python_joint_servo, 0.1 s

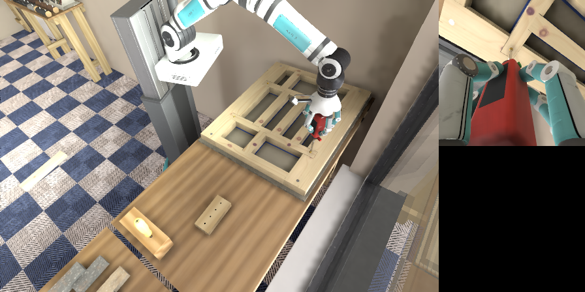R joints 17 45 74 -1 60 -68, 688 -191 204, 1 -2 -100, 62 78 -1, 39, tips 0 -31 146, 23 -5 145, 11 22 146, -19 19 146, -28 -13 147. Torso joints 732. Base. Camera 665 -883 900, -32 55 -77, 92 37 -11
arm.servo_j([0.289, 0.794, 1.286, -0.021, 1.045, -1.181])
arm.gripper.move(0.039)
arm.move_thumb(0.000, -0.031, 0.146)
arm.move_index(0.023, -0.005, 0.145)
arm.move_middle(0.011, 0.022, 0.146)
arm.move_ring(-0.019, 0.019, 0.146)
arm.move_little(-0.028, -0.013, 0.147)
torso.move(0.732)
base.move(0.000, 0.000, 0.000)

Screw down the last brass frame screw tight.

arm.servo_j([0.291, 0.798, 1.290, -0.019, 1.037, -1.183])
arm.gripper.move(0.024)
arm.move_thumb(-0.001, -0.002, 0.130)
arm.move_index(-0.006, -0.007, 0.129)
arm.move_middle(0.011, 0.002, 0.138)
arm.move_ring(-0.010, -0.004, 0.133)
arm.move_little(0.007, -0.006, 0.126)
